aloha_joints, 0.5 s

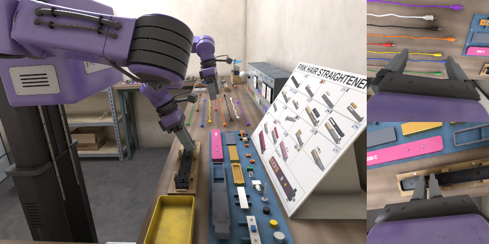R joints 80 12 67 117 15 100 85, 360 25 41, 42 -1 -91, -2 -100 0, 13. L joints 101 84 67 115 58 83 -1, 456 386 121, 16 -2 -99, -15 -99 0, 94. Torso joints 783. Base. Camera 423 -661 348, -10 94 -32, 99 9 -7
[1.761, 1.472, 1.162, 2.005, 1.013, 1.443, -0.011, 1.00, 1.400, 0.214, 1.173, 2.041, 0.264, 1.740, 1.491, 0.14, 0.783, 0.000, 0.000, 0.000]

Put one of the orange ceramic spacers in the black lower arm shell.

[1.761, 1.472, 1.162, 2.005, 1.013, 1.443, -0.011, 1.00, 1.376, 0.208, 1.159, 2.017, 0.251, 1.722, 1.498, 0.01, 0.783, 0.000, 0.000, 0.000]
